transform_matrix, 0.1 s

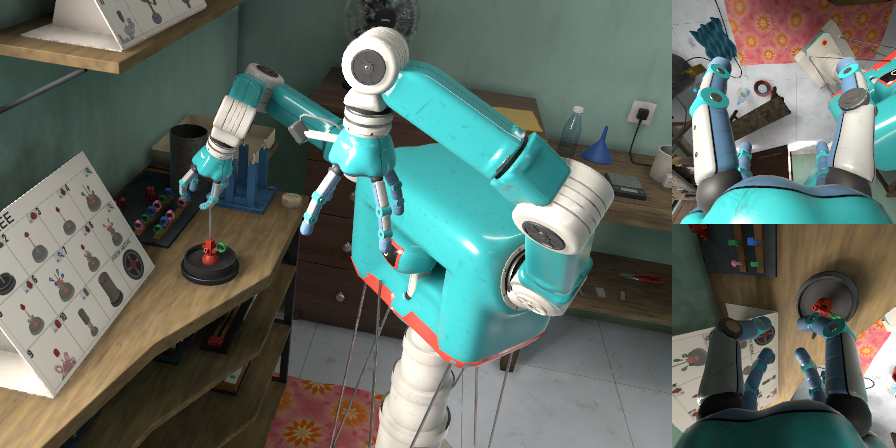R 415 -370 1008, 24 -29 -93, -5 95 -31, 42, tips 0 -28 123, 28 0 123, 0 28 123, -28 0 123. L 413 204 1260, 0 0 -100, 0 -100 0, 126, tips 0 73 123, 73 0 123, 0 -73 123, -73 0 123. Base. Camera 864 817 1679, -49 -72 -49, -85 51 10
right matrix: -0.969 -0.050 0.242 0.415 -0.121 0.950 -0.288 -0.370 -0.216 -0.308 -0.927 1.008; gripper: 0.042; thumb: 0.000 -0.028 0.123; index: 0.028 0.000 0.123; middle: 0.000 0.028 0.123; ring: -0.028 0.000 0.123
left matrix: 1.000 -0.002 -0.003 0.413 -0.002 -1.000 -0.003 0.204 -0.003 0.003 -1.000 1.260; gripper: 0.126; thumb: 0.000 0.073 0.123; index: 0.073 0.000 0.123; middle: 0.000 -0.073 0.123; ring: -0.073 0.000 0.123
base: 0.000 0.000 0.000

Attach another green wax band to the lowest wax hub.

right matrix: -0.932 0.247 0.265 0.424 0.165 0.941 -0.296 -0.399 -0.323 -0.232 -0.918 0.990
